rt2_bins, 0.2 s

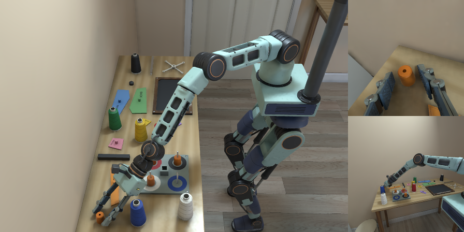R 691 554 28, 61 50 -62, 64 -77 0, 50. Base. Camera 446 1174 1057, 1 -74 -67, -100 -1 1

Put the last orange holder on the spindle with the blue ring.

0 128 129 128 128 128 128 162 128 128 128
